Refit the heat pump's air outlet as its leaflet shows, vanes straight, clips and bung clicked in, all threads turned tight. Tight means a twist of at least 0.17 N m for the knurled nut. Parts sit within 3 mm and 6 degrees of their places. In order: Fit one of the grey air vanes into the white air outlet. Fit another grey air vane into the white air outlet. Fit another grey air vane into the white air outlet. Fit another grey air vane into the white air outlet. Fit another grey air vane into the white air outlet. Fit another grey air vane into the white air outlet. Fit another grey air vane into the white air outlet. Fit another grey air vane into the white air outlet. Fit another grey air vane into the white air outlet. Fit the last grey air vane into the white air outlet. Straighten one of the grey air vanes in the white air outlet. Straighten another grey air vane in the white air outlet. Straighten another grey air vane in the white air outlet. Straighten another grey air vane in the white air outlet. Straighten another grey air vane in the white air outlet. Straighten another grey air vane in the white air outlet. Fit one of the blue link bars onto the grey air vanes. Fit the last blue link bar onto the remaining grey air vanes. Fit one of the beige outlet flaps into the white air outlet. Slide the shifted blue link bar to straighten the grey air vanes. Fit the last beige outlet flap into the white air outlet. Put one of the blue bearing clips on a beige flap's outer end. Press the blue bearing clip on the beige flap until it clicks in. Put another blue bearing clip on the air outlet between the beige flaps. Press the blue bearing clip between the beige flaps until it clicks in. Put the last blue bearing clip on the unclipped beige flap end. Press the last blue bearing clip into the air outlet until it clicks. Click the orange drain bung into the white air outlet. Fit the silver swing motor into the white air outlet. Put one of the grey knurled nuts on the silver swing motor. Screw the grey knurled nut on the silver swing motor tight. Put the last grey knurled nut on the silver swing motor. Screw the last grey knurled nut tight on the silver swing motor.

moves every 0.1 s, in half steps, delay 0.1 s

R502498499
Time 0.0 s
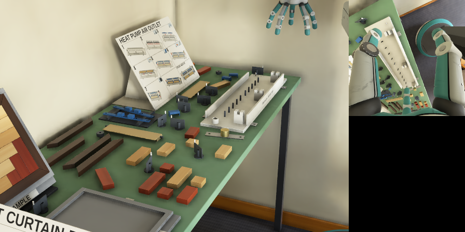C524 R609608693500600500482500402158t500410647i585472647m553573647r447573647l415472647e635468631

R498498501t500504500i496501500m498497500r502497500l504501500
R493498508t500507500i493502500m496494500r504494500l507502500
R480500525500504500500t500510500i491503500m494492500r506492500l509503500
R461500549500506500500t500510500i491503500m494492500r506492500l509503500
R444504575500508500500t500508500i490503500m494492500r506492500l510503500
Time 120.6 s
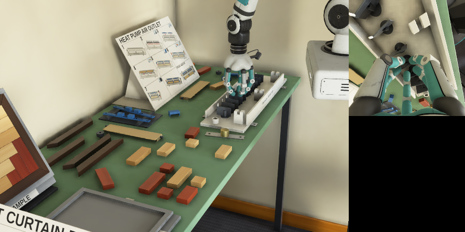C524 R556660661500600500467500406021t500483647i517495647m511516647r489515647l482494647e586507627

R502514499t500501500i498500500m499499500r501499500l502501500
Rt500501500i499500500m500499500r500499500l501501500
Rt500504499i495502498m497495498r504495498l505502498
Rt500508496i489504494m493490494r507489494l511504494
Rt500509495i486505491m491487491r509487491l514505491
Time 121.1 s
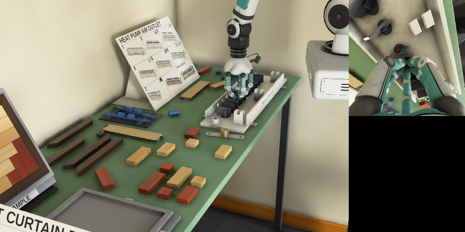C524 R556663661500600500467500406013t500486646i513495646m509512646r492512647l487495646e585508628

Rt500505497i491503495m494492495r506491494l509504495
Rt500499501i500501500m500499500r501498499l500501500
hold
Rt500499500
R503500501501502502500m499498499
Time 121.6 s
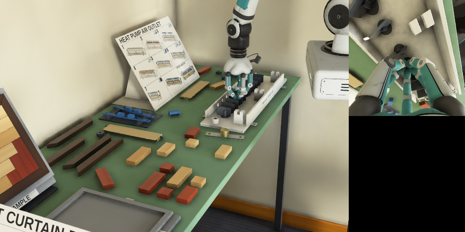C524 R556663661500600500467500406010t500487646i511495645m507511646r493511646l489495645e585508628

R503500501501512502500r501497498
R503498498500522500500
R502498499500516500500
R503500501500506500500
hold
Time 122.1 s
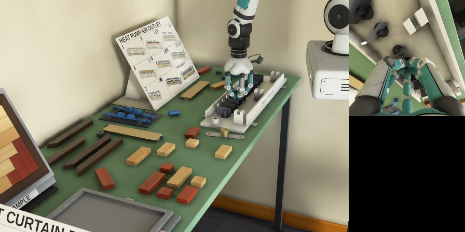C524 R556663661500600500457500410011t500487645i511495645m507511646r493511646l489495645e585508628

hold
R502498499
R502496499t500496501i504500500m503502500r498501500l496500500
R502490499t500488501i513497501m508509501r493509501l487497501
R502482499t500483501i518495501m511513501r489514501l482495501
R502466499t500486500i516495501m509512501l484495501
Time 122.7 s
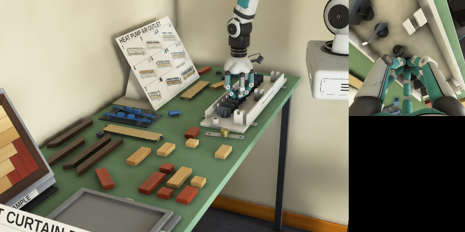C524 R556661661500600500456500410029t500476646i520493646m513518646r488518646l480493646e586507627

R500456496500502500500t500492500i510497501
R495462482500506500500
R487478468500512500500
R482490460500514500500m501501500
R484496459500514500500
